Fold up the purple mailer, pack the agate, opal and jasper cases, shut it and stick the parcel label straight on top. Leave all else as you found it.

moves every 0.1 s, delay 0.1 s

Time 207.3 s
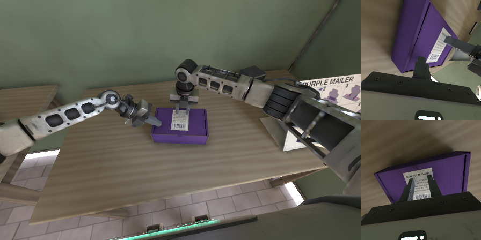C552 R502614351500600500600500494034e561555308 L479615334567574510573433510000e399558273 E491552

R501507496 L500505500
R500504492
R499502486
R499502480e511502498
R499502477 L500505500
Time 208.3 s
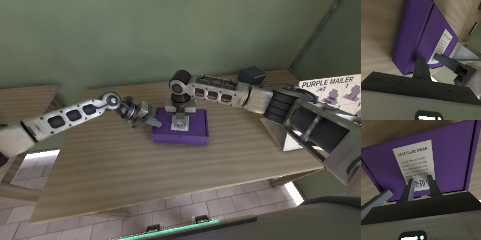C552 R501616333500600501600500494034e568559305 L479615334567574510573432510000e399558273 E491552

R499502483
R499502488
R499501494
R500501498
R500501500
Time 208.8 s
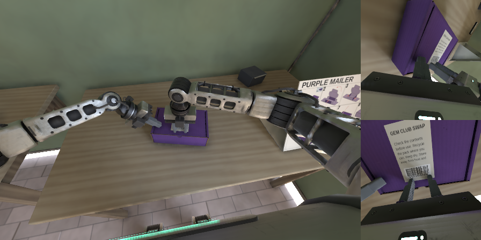C552 R501616326500600501600500494034e570561304 L479615334567574510573432510000e399558273 E491552

hold
R500499501 L500503500499499501510
R502488500 L499492500499499501507
R507474500500500500511 L497479499500500501522
R517466497e518483503 L492467497
R527464492500500500523 L486459495500500500540
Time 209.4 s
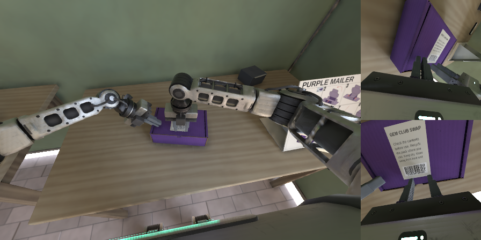C552 R503609326500600500600500495045e574556305 L478609333566574510574433511018e396554273 E491552

R537467490 L481457492500500499531
R544471489500500500514 L477459491500500499536
R547472488 L476463491
R547472487499500500512 L479466492500500500510
R544474488 L484475494
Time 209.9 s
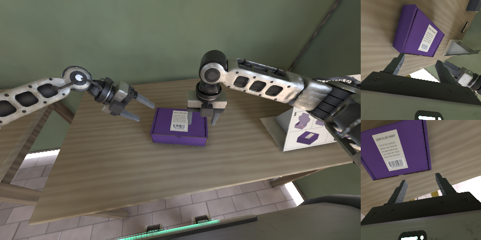C552 R525592320499600501600501494084e596548298 L467588329566574510573433511089e386544265 E491552

R541476489499500499505 L490485496
R531482492 L495493498
R520488495
R509494498500500500500
hold
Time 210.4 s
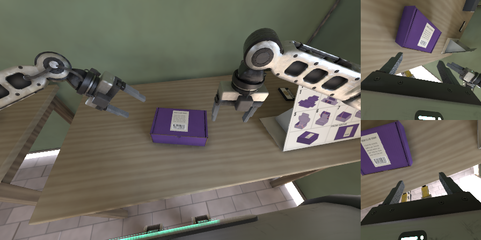C552 R542582315500600500600500494089e608542289 L463581328566574510573433511090e384543264 E491552

hold
hold
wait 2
L501501501
hold
hold
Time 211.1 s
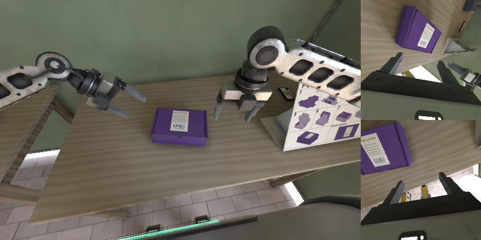C552 R542582315500600500600500494089e608542289 L463582328567574510573433511090e384543264 E491552

hold
hold
hold
hold
hold
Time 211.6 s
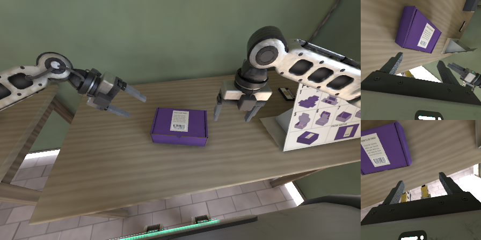C552 R542582315500600500600500494089e608542289 L463582328567574510573433511090e384543264 E491552

hold
hold
hold
hold
hold
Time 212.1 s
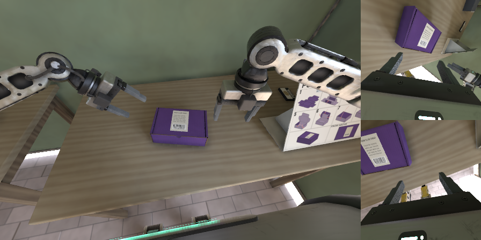C552 R542582315500600500600500494089e608542289 L463582328567574510573433511090e384543264 E491552

done
